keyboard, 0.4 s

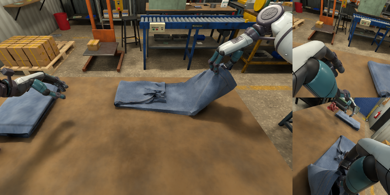R 356 367 584, -7 100 0, -100 -7 -1, 1, tips 23 55 150, 30 76 154, 6 76 153. L -389 422 496, 65 73 20, 30 0 -95, 45, tips 21 -25 153, 30 -91 155, 6 -91 155. Base. Head 0 43. Camera 593, 0 68 73, 100 0 0

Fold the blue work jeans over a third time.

R> a45 r26 w1 l4 x1
